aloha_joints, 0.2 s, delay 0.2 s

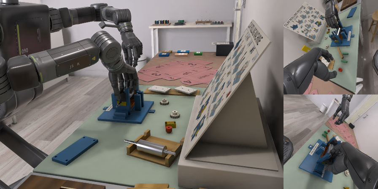R joints 79 40 -72 97 103 -63 -40, 481 -66 90, 0 10 -100, 2 100 10, 30, tips 15 25 125, 21 69 126, 4 69 125, -13 70 121, -28 72 110. L joints 106 74 -100 125 91 -51 1, 421 224 123, 0 0 -100, -65 76 0, 40, tips 15 -19 124, 24 -74 125, 6 -74 125, -10 -40 66, -22 -39 59. Torso joints 205. Base. Camera 805 -881 402, -27 90 -34, 96 27 -5
[1.855, 1.292, -1.741, 2.174, 1.586, -0.883, 0.012, 0.41, 0.015, -0.019, 0.124, 0.024, -0.074, 0.125, 0.006, -0.074, 0.125, -0.010, -0.040, 0.066, -0.022, -0.039, 0.059, 1.377, 0.699, -1.251, 1.686, 1.794, -1.107, -0.700, 0.31, 0.015, 0.025, 0.125, 0.021, 0.069, 0.126, 0.004, 0.069, 0.125, -0.013, 0.070, 0.121, -0.028, 0.072, 0.110, 0.205, 0.000, 0.000, 0.000]

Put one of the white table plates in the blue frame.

[1.835, 1.202, -1.739, 2.105, 1.462, -0.869, 0.212, 0.89, 0.015, 0.006, 0.124, 0.023, -0.099, 0.126, 0.007, -0.100, 0.125, -0.010, -0.040, 0.066, -0.021, -0.039, 0.058, 1.434, 0.699, -1.215, 1.698, 1.825, -1.166, -0.654, 0.30, 0.015, 0.025, 0.125, 0.021, 0.069, 0.126, 0.004, 0.069, 0.125, -0.013, 0.070, 0.122, -0.028, 0.072, 0.110, 0.205, 0.000, 0.000, 0.001]
